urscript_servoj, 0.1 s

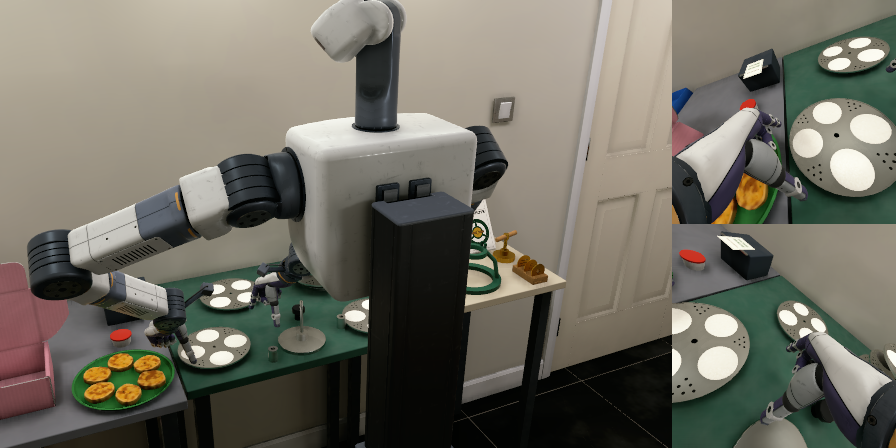R joints 36 13 -72 78 14 -49 59, 525 62 50, -5 17 -98, 96 28 0, 71, tips 15 -12 123, 15 104 124, 7 44 74, -10 40 65, -22 39 59. L joints 42 63 -95 103 -5 -38 118, 453 296 51, 8 -25 -96, -96 -28 -1, 72, tips 15 12 123, 15 -106 124, 6 -44 74, -10 -40 66, -21 -39 60. Torso joints 892. Base. Camera -887 499 937, 84 -38 -39, -41 -91 1
servoj([0.6332, 0.2239, -1.2629, 1.3556, 0.2407, -0.8612, 1.0283]) # right
rq_move(66) # right
set_thumb([0.015, -0.012, 0.123]) # right
set_index([0.015, 0.104, 0.124]) # right
set_middle([0.007, 0.044, 0.074]) # right
set_ring([-0.010, 0.040, 0.065]) # right
set_little([-0.022, 0.039, 0.059]) # right
servoj([0.7364, 1.1070, -1.6664, 1.8037, -0.0798, -0.6630, 2.0602]) # left
rq_move(64) # left
set_thumb([0.015, 0.012, 0.123]) # left
set_index([0.015, -0.106, 0.124]) # left
set_middle([0.006, -0.044, 0.074]) # left
set_ring([-0.010, -0.040, 0.066]) # left
set_little([-0.021, -0.039, 0.060]) # left
set_torso([0.892])
set_base([0.000, 0.000, 0.0000])

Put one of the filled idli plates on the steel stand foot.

servoj([0.6630, 0.1722, -1.2937, 1.2823, 0.3569, -0.7527, 0.9322]) # right
rq_move(67) # right
set_index([0.015, 0.106, 0.124]) # right
set_ring([-0.010, 0.040, 0.066]) # right
set_little([-0.021, 0.039, 0.059]) # right
servoj([0.7363, 1.1078, -1.6662, 1.8041, -0.0801, -0.6620, 2.0605]) # left
rq_move(65) # left
set_index([0.016, -0.106, 0.124]) # left
set_middle([0.006, -0.043, 0.074]) # left
set_ring([-0.010, -0.040, 0.067]) # left
set_little([-0.021, -0.039, 0.059]) # left
set_base([0.000, 0.000, 0.0001])
